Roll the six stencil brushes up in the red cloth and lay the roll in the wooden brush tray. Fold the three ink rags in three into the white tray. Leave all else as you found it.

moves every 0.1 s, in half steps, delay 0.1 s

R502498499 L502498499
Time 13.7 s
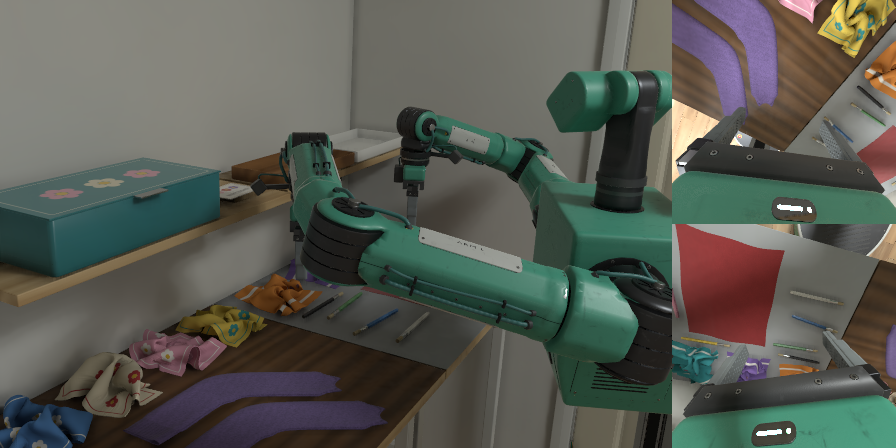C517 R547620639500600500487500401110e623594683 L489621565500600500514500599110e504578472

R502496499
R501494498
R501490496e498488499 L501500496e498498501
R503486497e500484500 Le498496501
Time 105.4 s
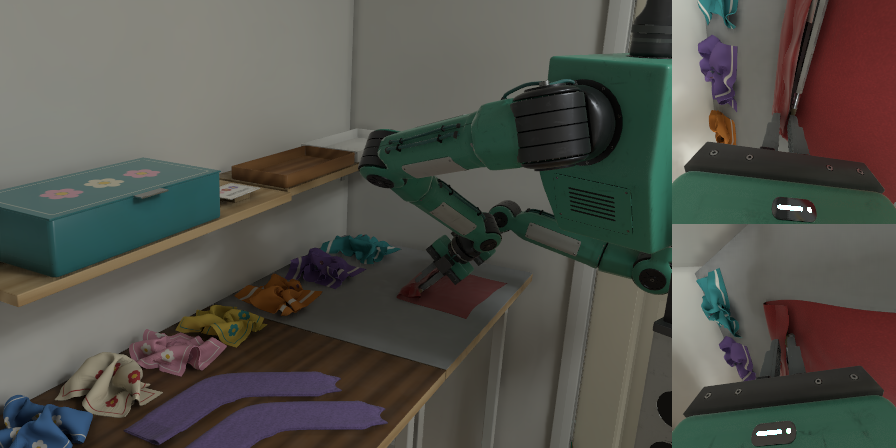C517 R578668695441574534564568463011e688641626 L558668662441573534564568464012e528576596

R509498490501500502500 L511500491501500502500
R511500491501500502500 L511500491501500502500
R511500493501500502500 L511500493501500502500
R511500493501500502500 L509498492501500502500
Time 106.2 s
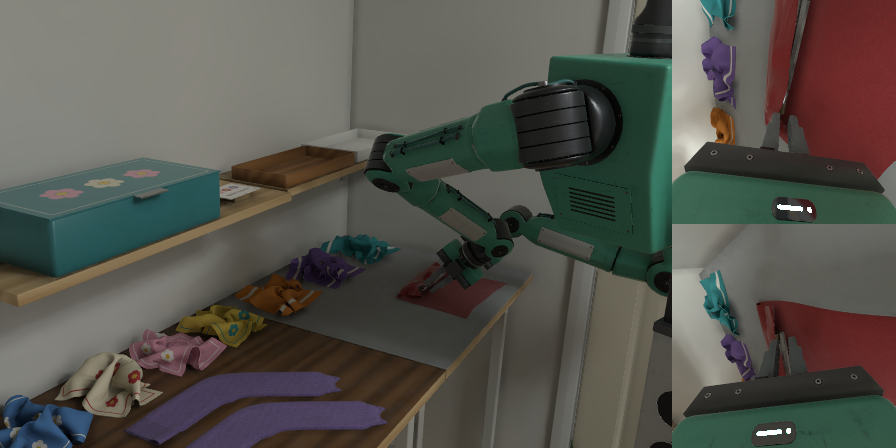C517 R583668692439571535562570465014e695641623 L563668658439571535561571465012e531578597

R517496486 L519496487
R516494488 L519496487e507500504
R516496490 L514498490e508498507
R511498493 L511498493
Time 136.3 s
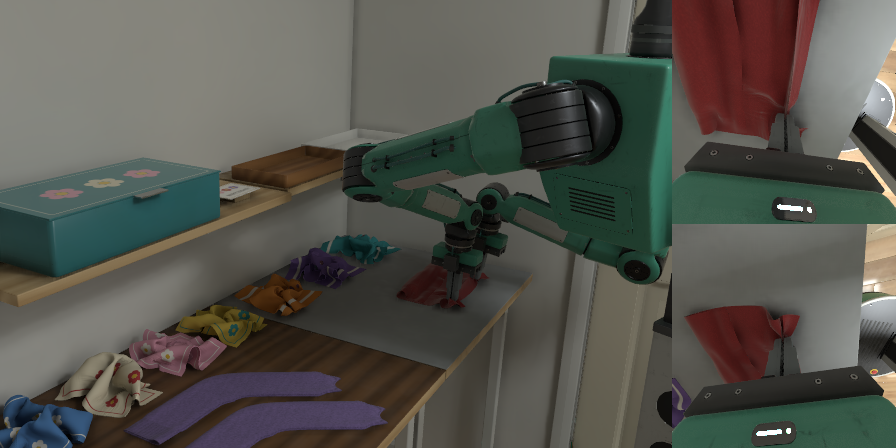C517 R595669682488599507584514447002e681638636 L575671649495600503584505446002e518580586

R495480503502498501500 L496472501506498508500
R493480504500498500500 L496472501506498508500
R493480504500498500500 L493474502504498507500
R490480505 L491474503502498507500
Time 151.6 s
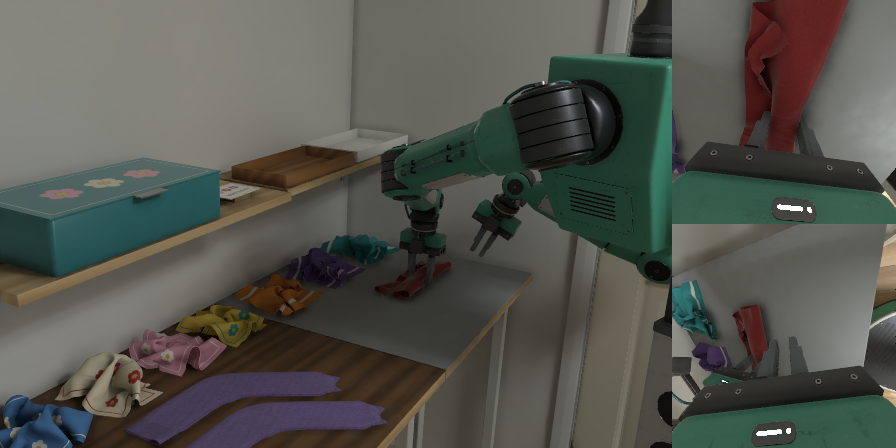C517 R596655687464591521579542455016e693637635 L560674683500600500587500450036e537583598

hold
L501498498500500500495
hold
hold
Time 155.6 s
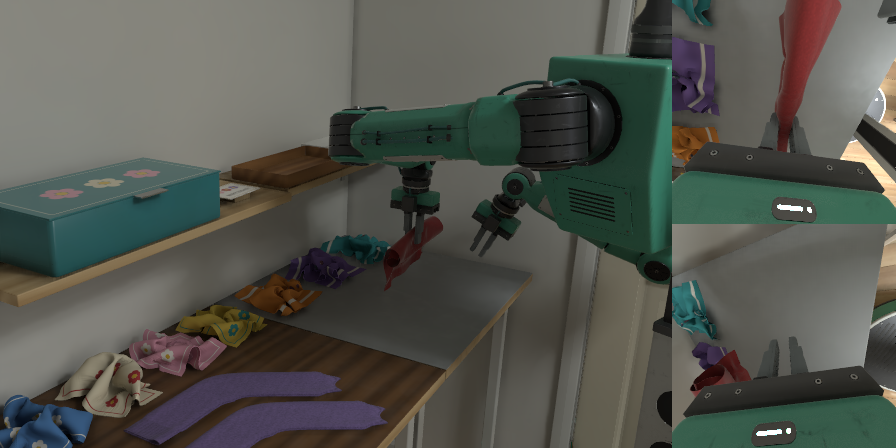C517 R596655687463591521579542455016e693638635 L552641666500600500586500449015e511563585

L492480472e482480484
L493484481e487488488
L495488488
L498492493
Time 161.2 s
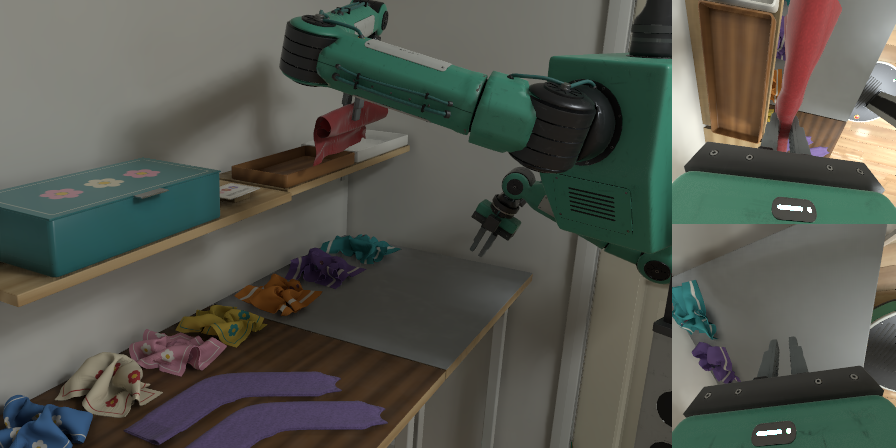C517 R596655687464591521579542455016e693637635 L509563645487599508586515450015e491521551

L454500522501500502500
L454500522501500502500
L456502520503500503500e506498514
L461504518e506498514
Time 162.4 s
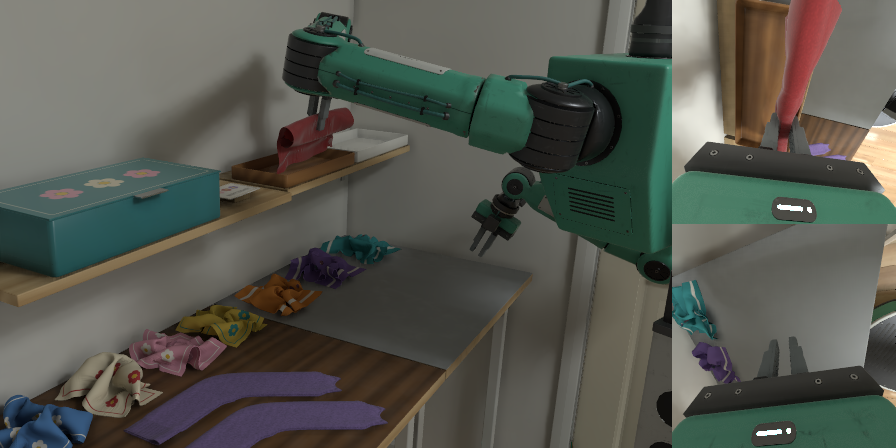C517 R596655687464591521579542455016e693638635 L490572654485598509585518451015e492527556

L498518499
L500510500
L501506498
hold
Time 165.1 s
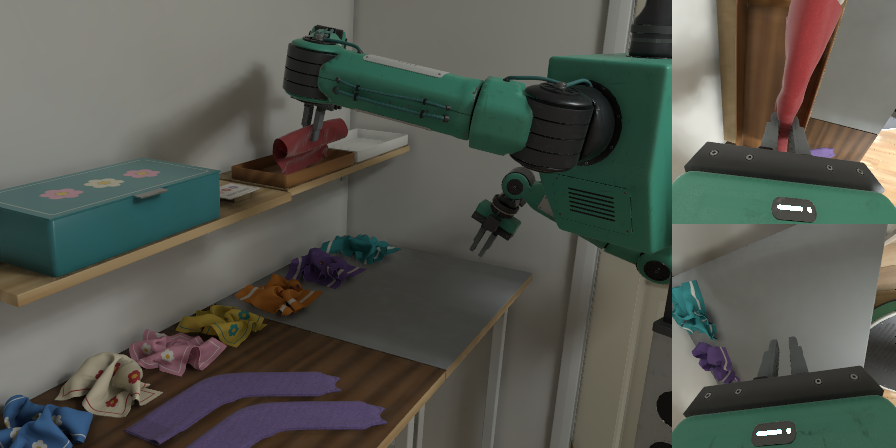C517 R596655687464591521579542455016e693638635 L487578657483598510585519451015e492530557

L488506505
L488506505501500502500
L488508505501500502500
L488510505501500502500e505500512
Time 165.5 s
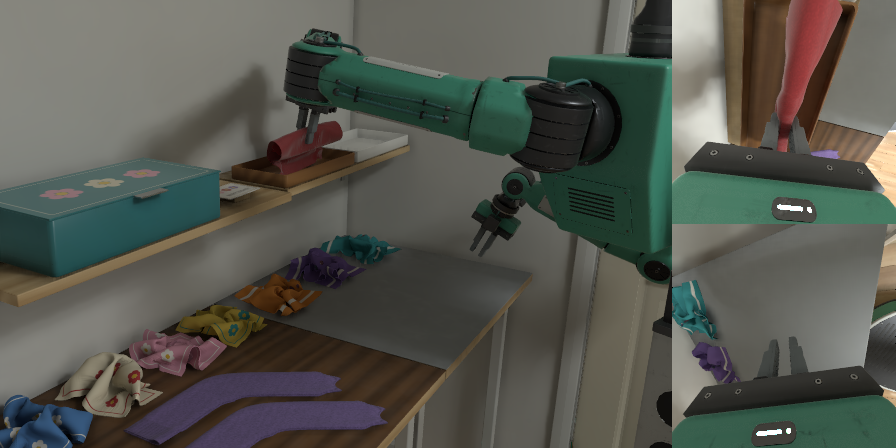C517 R596655687464591521579542455016e693638635 L483579658482598511585521451015e492531558

L488510505501500502500
L490506505503500505500
L490508505
L490510505501500502500
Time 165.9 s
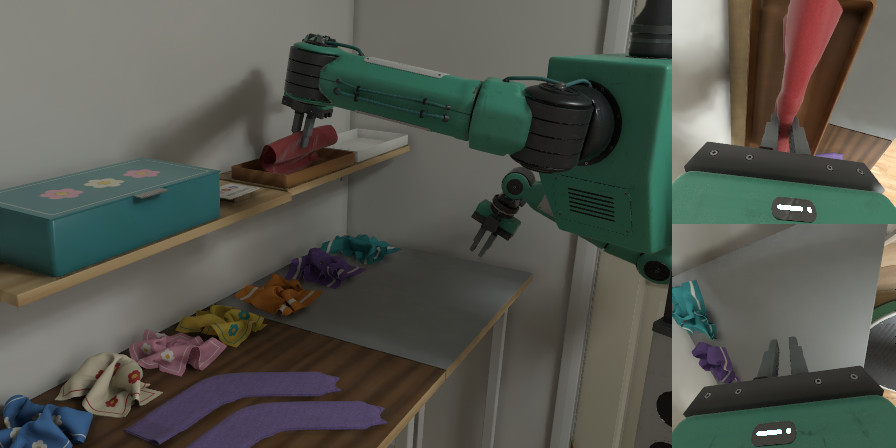C517 R596655687464591521579542455016e693638635 L480582660479597512584524451015e493531560

L490510505503500503500
L490508505505500506500
L491508503505500506500
L491508502504500507500
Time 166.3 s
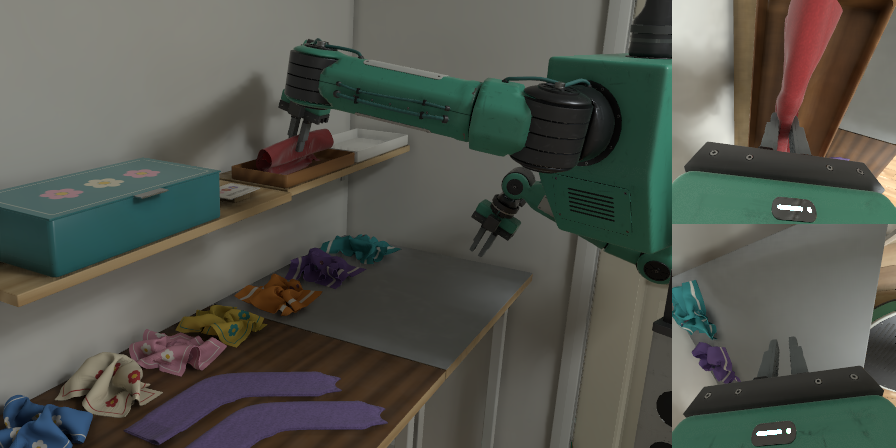C517 R596655687464591521579542455016e693638635 L478585662477596514583527452015e493532560

L491510503504500507500
L493510504504500507500
L495510503505500510500
L496510501505500510500
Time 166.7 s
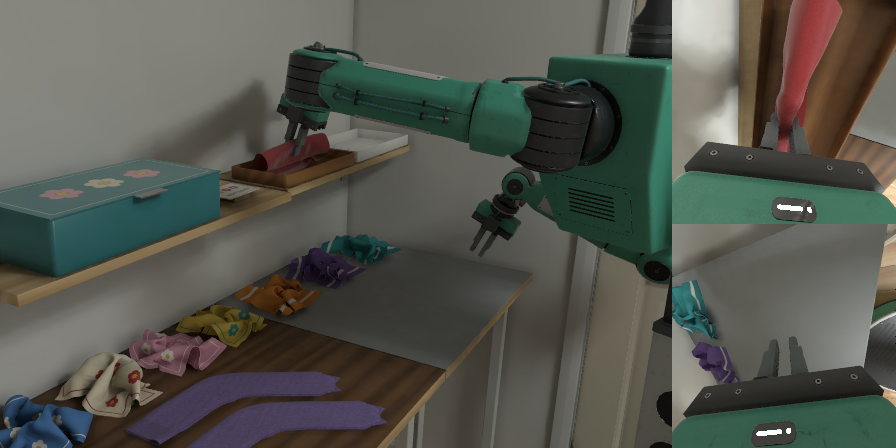C517 R596655687464591521579542455016e693638635 L476587663471594517582533453015e492534560

L496508501507500511500
L498506501509500513500
L501504498508500515500
L503502497510500516500
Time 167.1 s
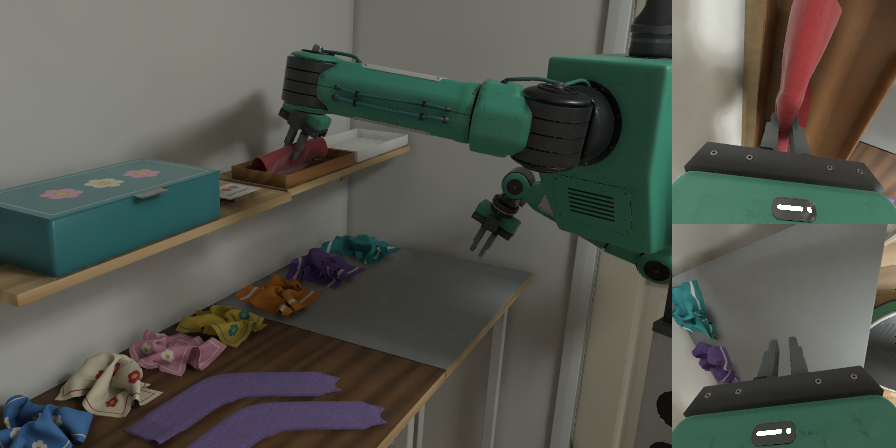C517 R596655687464591521579542455016e693638635 L475590664463590522578543455015e491535558

L503502497509500517500
L503504497511500518500
L505504497511500518500e498496493
L504506495509500517500
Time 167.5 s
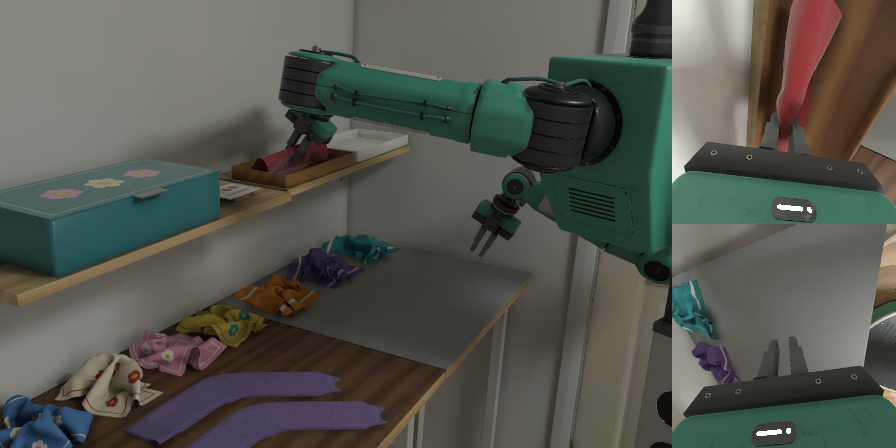C517 R596655686464591521579542455016e693638635 L476590663450581529570558459015e490534555

L504506495509500517500
L506508495509500517500
L506508495509500517504
L503506497511500518500
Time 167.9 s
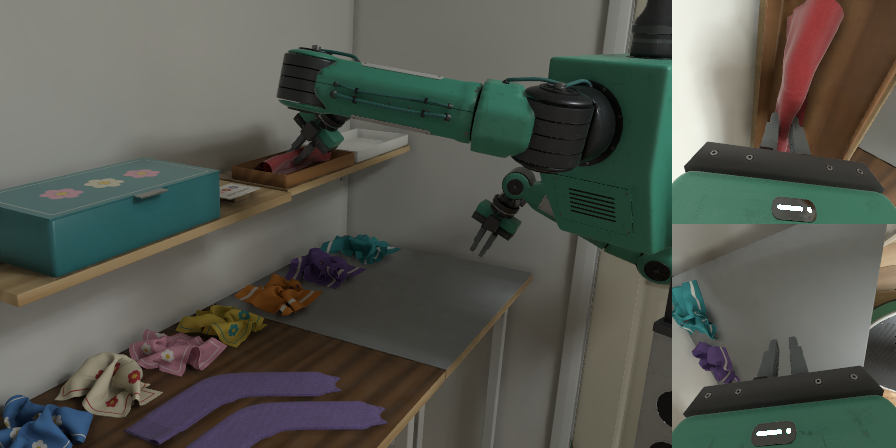C517 R596655687464591521579542455016e693638635 L477591662439571535562570464015e489534553

L504506495510500516500
L504506493507500512500
L504504495503500509500
L501504496503500505500
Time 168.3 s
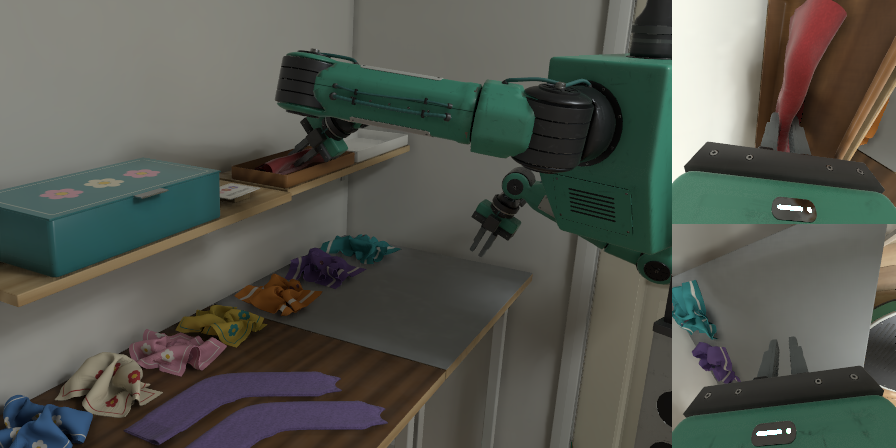C517 R596655687464591521579542455016e693638635 L478591662433563539554578468015e489535553

hold
hold
hold
L499498498500498500490
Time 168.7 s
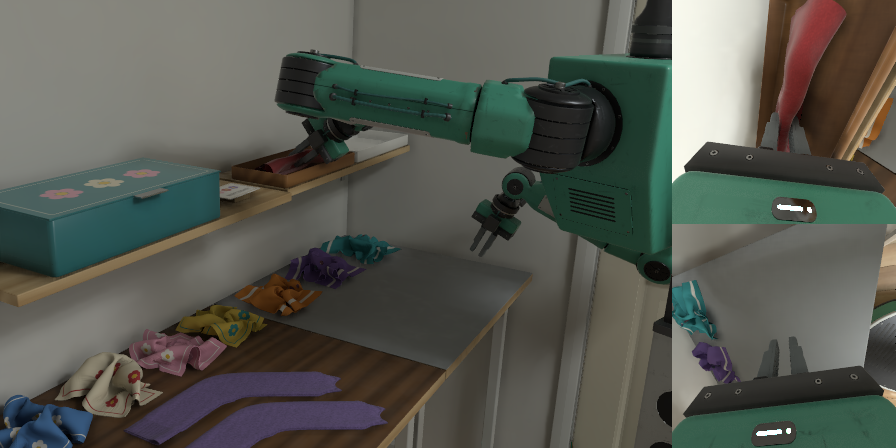C517 R596655687464591521579542455016e693638635 L478591662432561540553579469015e489536552

L499496498
L498494499
L496494499498500499510
L498492499
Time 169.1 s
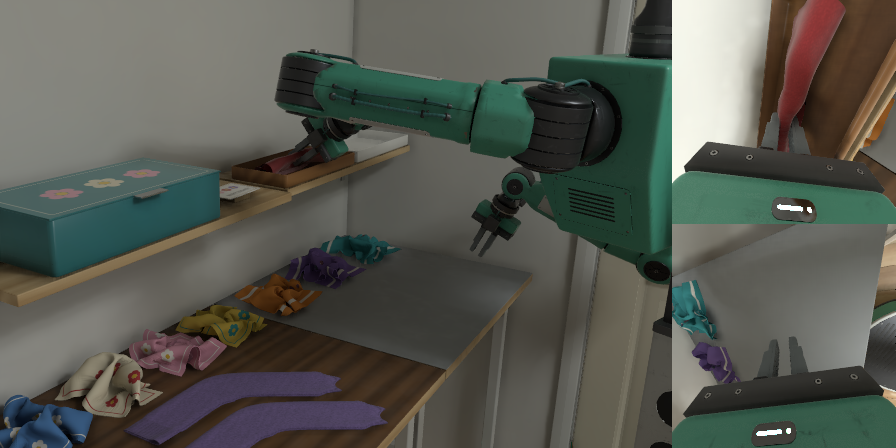C517 R596655687464591521579542455016e693638635 L477591662431561539553579469015e489535553

L498492499500500500511
L499490498
L501492498
L506492495
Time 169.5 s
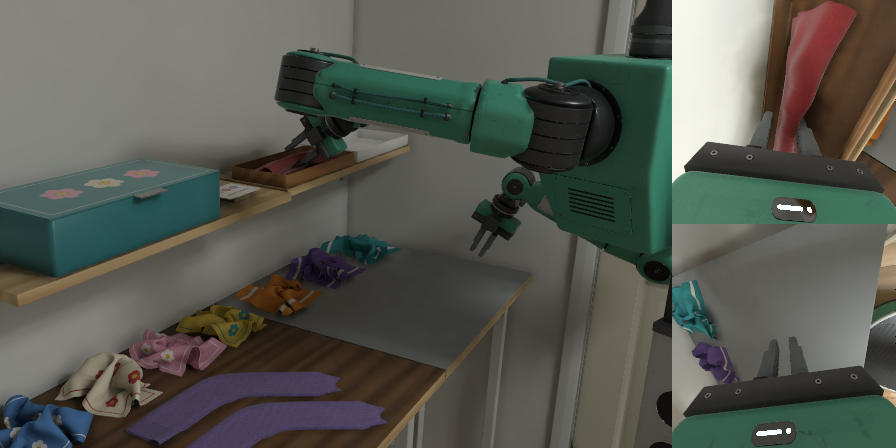C517 R596655687464591521579542455016e693638635 L477589662432562539553579469034e489535552

L511494493
L516494490
L518496489500500500503
L516496488e501494502
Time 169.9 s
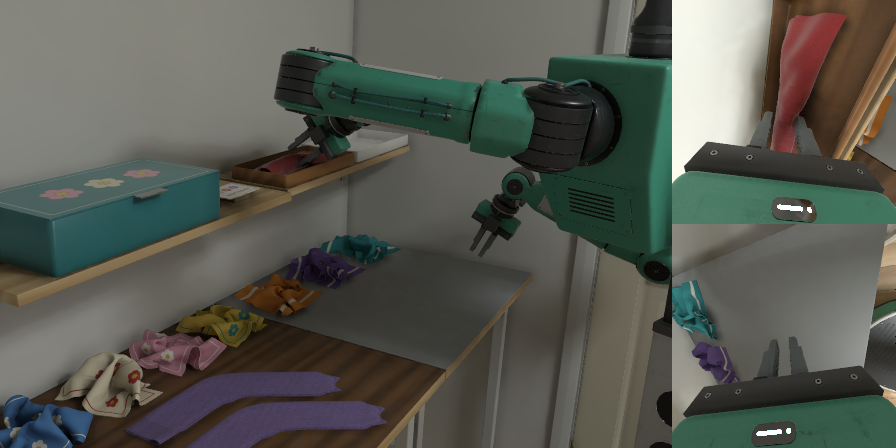C517 R596655687464591521579542455016e693638635 L479589661432561539553579469035e489534552

L516496490
L517496491
L518496489
L518490489501500498500
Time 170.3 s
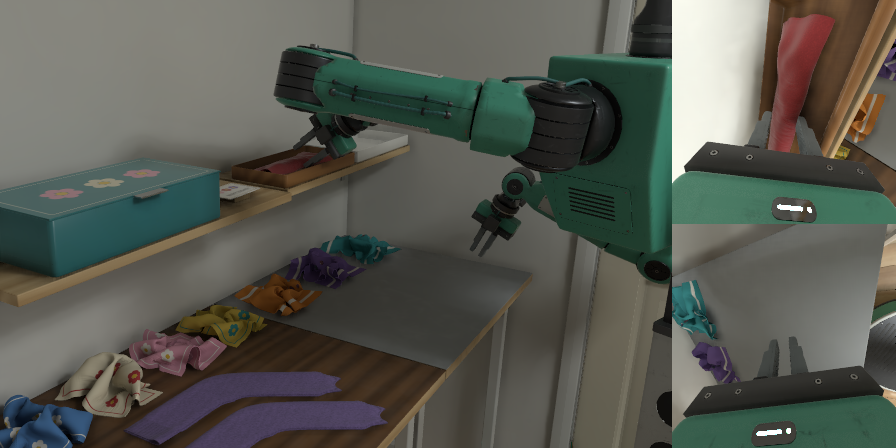C517 R596655687464591521579542455016e693637635 L483588658432562539553579469037e489533551

L518484489499500498500
L518478489497500497500
L518474489497500495500
L518470489498500493500
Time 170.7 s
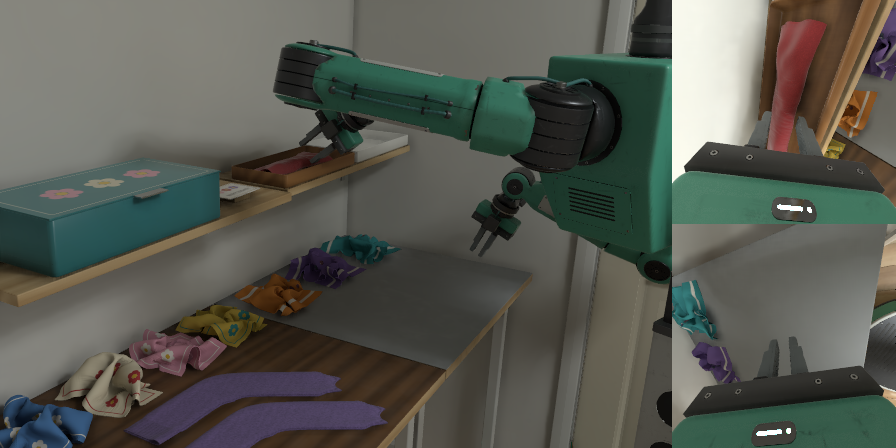C517 R596655687464591521579542455016e693637635 L486585657433563538555577468037e489532550

L521470487496500493500
L527476479495500494500
L531484472496500493500e500484492
L535490467495498490500
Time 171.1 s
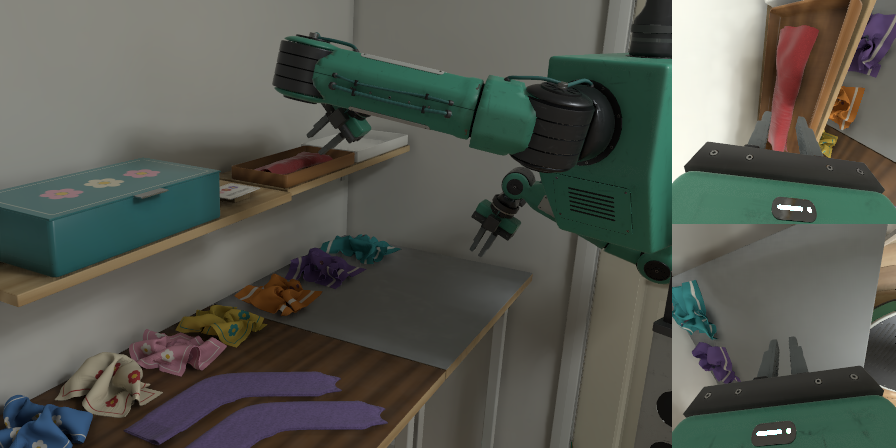C517 R596655687464591521579542455016e693637635 L491580653436568537559574466037e489529549

L539496462495498490500
L541498460495500490500
L541496460495500490500
L542498458493500489500
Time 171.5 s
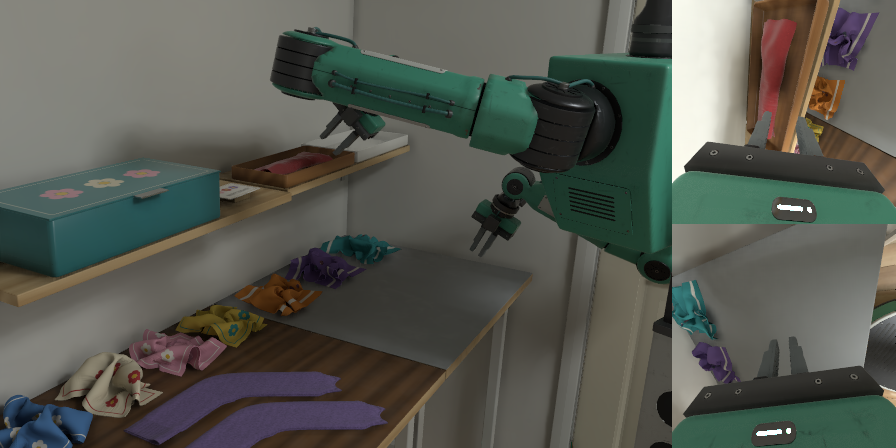C517 R596655687464591521579542455016e693637635 L501579644442575533565567463037e488526544

L544498459493500489500e499492489
L543496461495500490500
L541496462495500490500
L533498468494500492500
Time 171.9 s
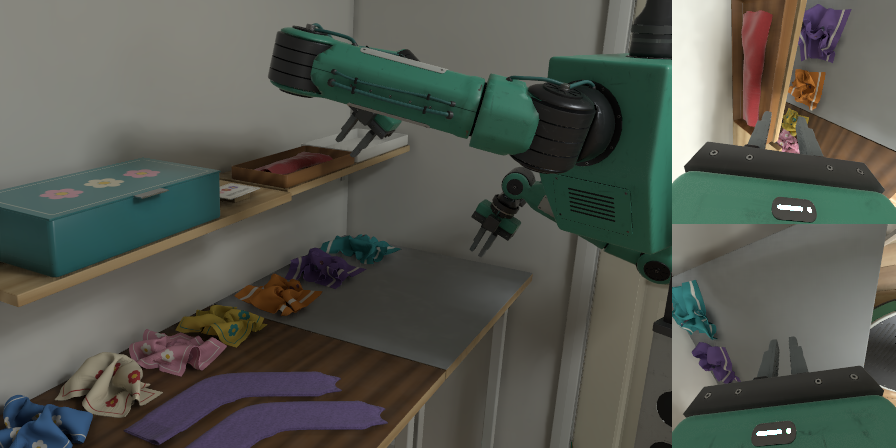C517 R596655687464591521579542455016e693638635 L510578636448580530570560460037e487525541

L524498476495500494500
hold
hold
hold
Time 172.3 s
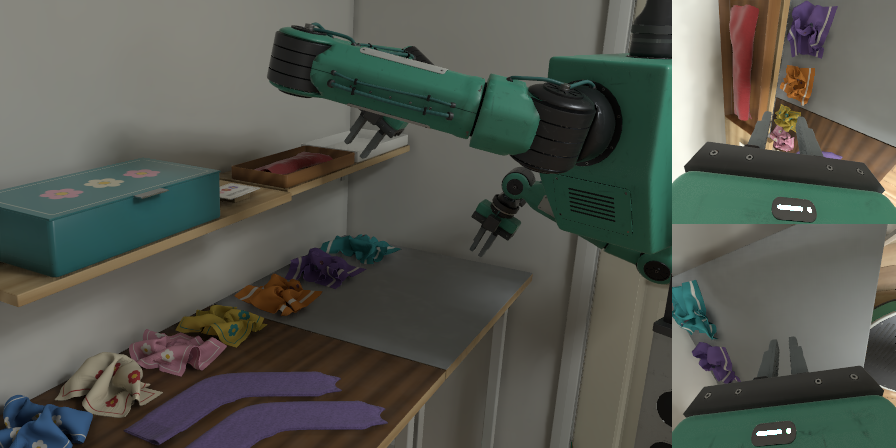C517 R596655687464591521579542455016e693638635 L513578633450582528571557459037e487525541

L503498497
R501498498500500500504 L503500497
R497498497 L507506498499500498500
R490500497499500498514 L513518500496500493506
R485502495496500493500 L522536503493500488500
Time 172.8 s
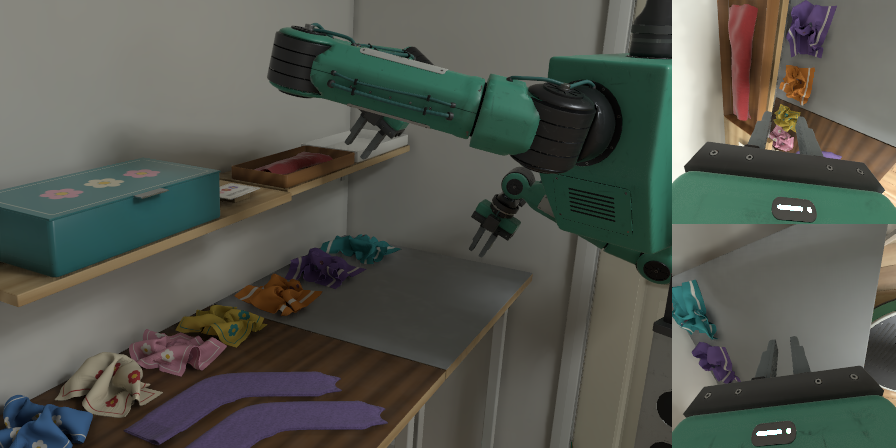C517 R595655686464591521579542455020e692638635 L513579633451583528571556459037e487525541

R477504493495500490513 L530552505491500483510
R471504491493500488500 L538564505488500478500e501532525
R467504492492502485512 L543574505485500473508e502538528
R465504491492500485500 L544578505485500473500e503544530
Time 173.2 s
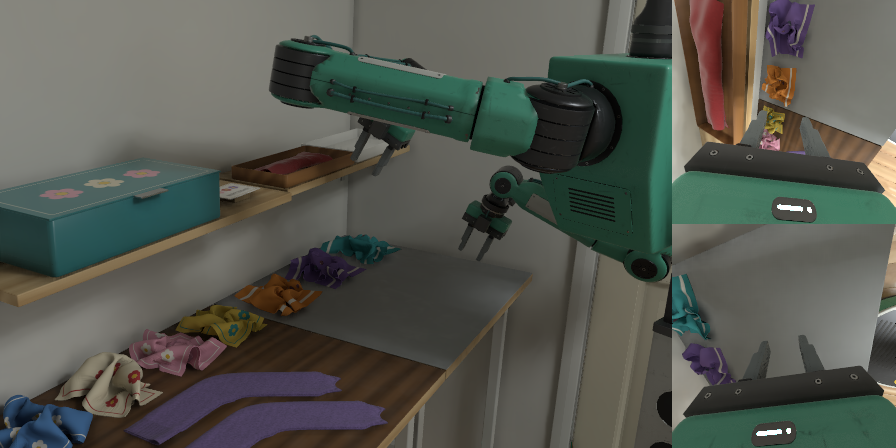C517 R589656685472594516582533453052e681637639 L520592634464591520579541454057e487533547

R463506491492500485510 L542578506487500475507e505548531
R462506493493500488500 L536578511489500480500e506548529
R462506495493500489508 L527578514491500483508e508550530
R461508499495500490500e442490512 L519576518493500488500e510546530
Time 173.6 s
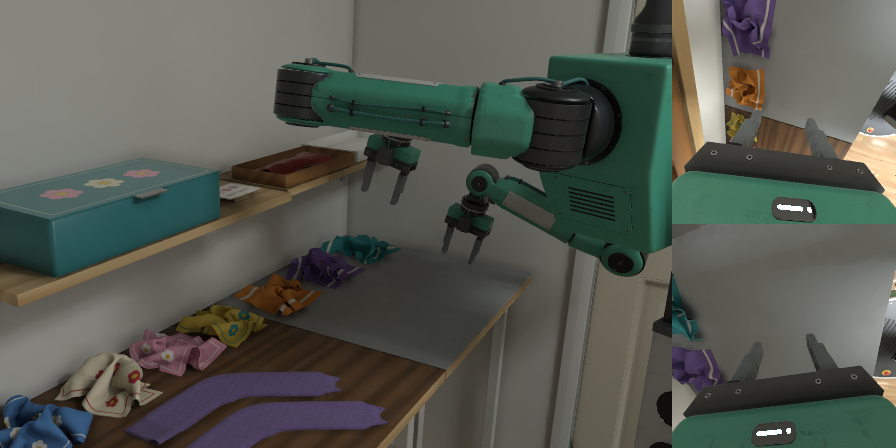C517 R582658684481597511584522451065e672635641 L528608636479597512584524452065e488541552

R458510500496500493508 L514578521497500491508e514544531
R456508499496500493500 L513580525496502493500
R456506499496500493508 L511578526496502493508
R458508500496500493500 L511578526496500493500
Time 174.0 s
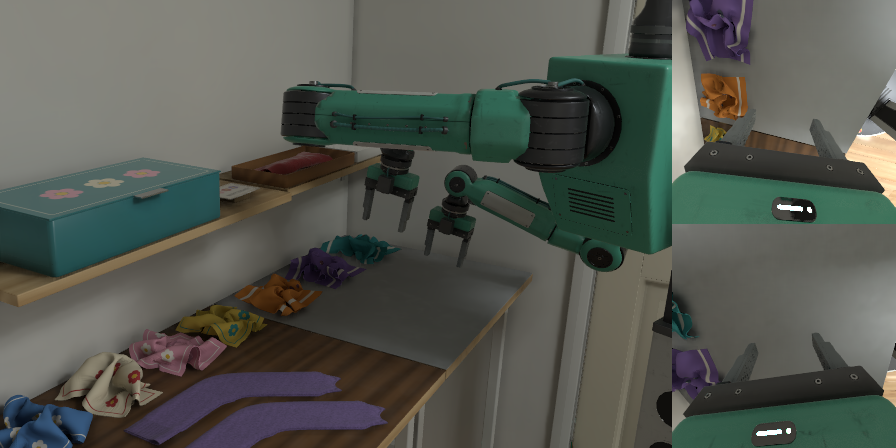C517 R572660684488599507586514451081e660633644 L531625641488599507586514450081e491550559

R458508500496500493508 L509578526496500493508
R458508500495500494500 L510578524496500493500
R458510502495500494507 L511578524498500493507e526548531
R458508502498500493500 L509576526498500493500e528544531
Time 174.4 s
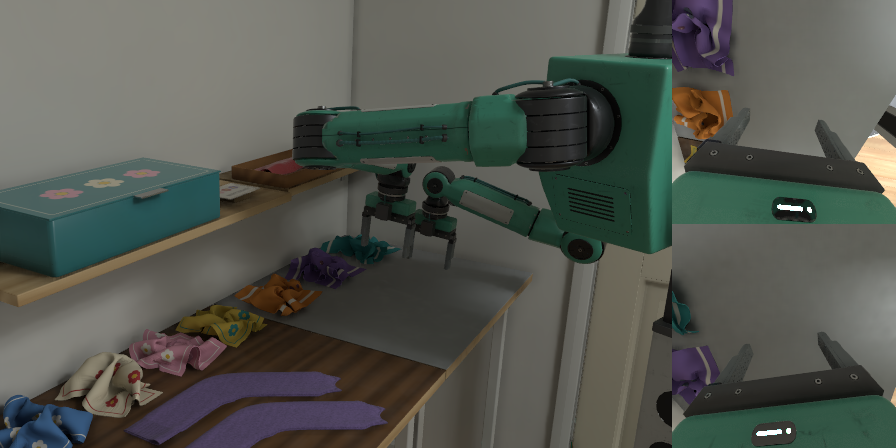C517 R563662684494600503586507450097e649629645 L533643647494600503586507450097e496562565

R460508502498500493504 L505572525498500493503
R461510505497500495500 L497564524497500495500
R460512509497500497500 L489554524499500496500
R462514514 L478540523
